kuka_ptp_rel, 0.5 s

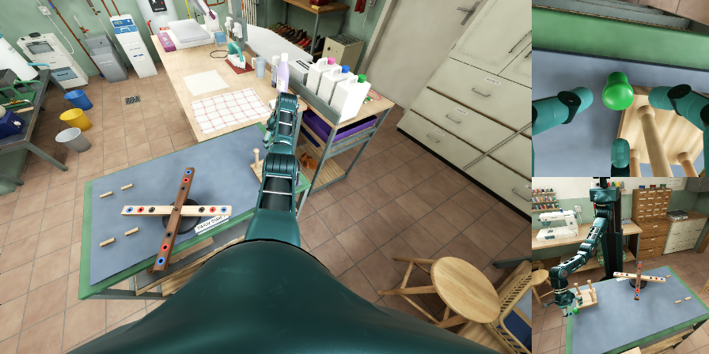R joints 10 61 44 12 -73 168, 694 -75 84, -11 8 -99, -99 -8 10, 57, tips 0 -36 153, 32 18 153, -32 18 153. Torso joints 637. Base. Camera 102 -3 671, 57 -3 -82, -5 -100 0

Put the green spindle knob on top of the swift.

PTP_REL {A1 0.01, A2 -0.73, A3 -4.35, A4 0.42, A5 4.97, A6 -1.20}
GRIP(32.7)
SET_thumb({thumb_x 0.0, thumb_y 8.2, thumb_z -1.8})
SET_index({index_x -9.1, index_y -5.1, index_z -2.3})
SET_middle({middle_x 8.6, middle_y -4.9, middle_z -2.3})
